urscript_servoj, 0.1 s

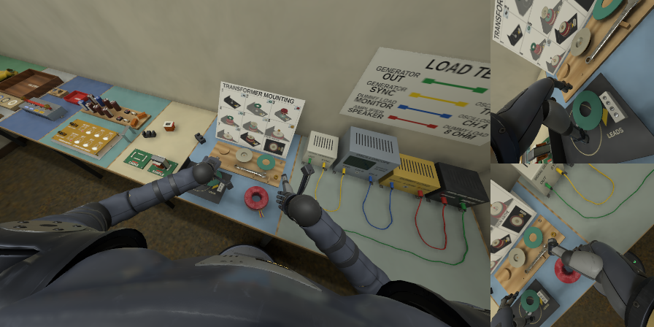R joints 2 25 -47 133 4 -92 149, 368 -42 164, 38 72 -59, 23 -69 -69, 30, tips 86 61 87, 21 106 124, 4 106 125, -13 107 122, -29 103 103. L joints 16 41 -52 109 0 -72 40, 461 230 60, 2 34 -94, -98 19 4, 96, tips 15 12 123, 23 -106 124, 7 -106 126, -10 -40 66, -22 -39 60. Torso joints 856. Base. Head 10 57. Camera 119 12 733, 53 9 -84, 17 -99 0
servoj([0.0434, 0.4277, -0.8164, 2.3226, 0.0618, -1.6101, 2.6048]) # right
rq_move(176) # right
set_thumb([0.086, 0.061, 0.087]) # right
set_index([0.021, 0.106, 0.124]) # right
set_middle([0.004, 0.106, 0.125]) # right
set_ring([-0.013, 0.107, 0.122]) # right
set_little([-0.029, 0.103, 0.103]) # right
servoj([0.2796, 0.7158, -0.9032, 1.9061, 0.0078, -1.2510, 0.7029]) # left
rq_move(0) # left
set_thumb([0.015, 0.012, 0.123]) # left
set_index([0.023, -0.106, 0.124]) # left
set_middle([0.007, -0.106, 0.126]) # left
set_ring([-0.010, -0.040, 0.066]) # left
set_little([-0.022, -0.039, 0.060]) # left
set_torso([0.856])
set_base([0.000, 0.000, 0.0000])
set_head([0.1686, 1.0036])

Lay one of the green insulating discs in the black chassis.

servoj([0.0427, 0.4280, -0.8169, 2.3206, 0.0611, -1.6078, 2.6050]) # right
set_little([-0.028, 0.104, 0.102]) # right
servoj([0.2843, 0.7807, -0.8650, 1.8801, 0.1909, -1.0997, 0.7098]) # left
set_thumb([0.015, 0.011, 0.123]) # left
set_middle([0.007, -0.107, 0.126]) # left
set_little([-0.021, -0.039, 0.060]) # left
set_base([0.000, 0.000, -0.0001])
set_head([0.1682, 1.0023])
